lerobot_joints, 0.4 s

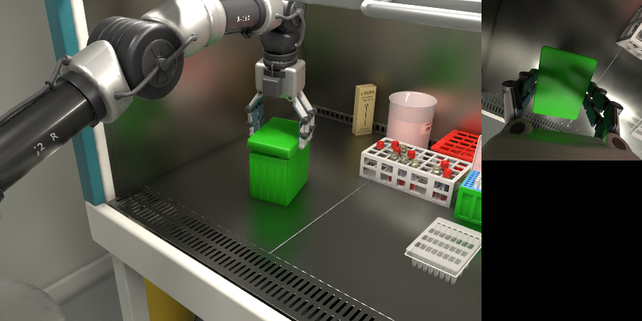R joints -49 63 31 3 79 -12, 474 528 136, 3 12 -99, 87 -49 -4, 94. Torso joints 21. Camera 374 -407 562, 1 89 -46, 100 -3 -3
{"j1.pos": -48.7, "j2.pos": 63.3, "j3.pos": 31.4, "j4.pos": 3.5, "j5.pos": 78.9, "j6.pos": -12.1, "grip.pos": 79, "t1.pos": 20.9}

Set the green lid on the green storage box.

{"j1.pos": -48.6, "j2.pos": 62.7, "j3.pos": 33.8, "j4.pos": 3.8, "j5.pos": 76.8, "j6.pos": -12.5, "grip.pos": 70, "t1.pos": 20.9}
